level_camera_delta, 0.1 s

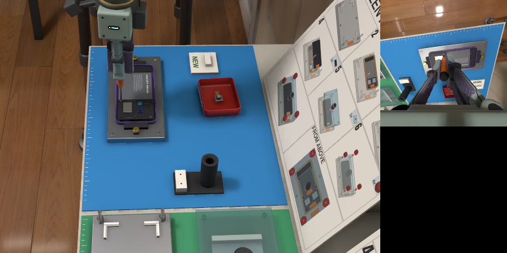R -89 745 847, 0 100 0, 6 0 100, 9. Camera 851, 3 72 69, 100 -5 0

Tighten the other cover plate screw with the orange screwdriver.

R500503500500500500491
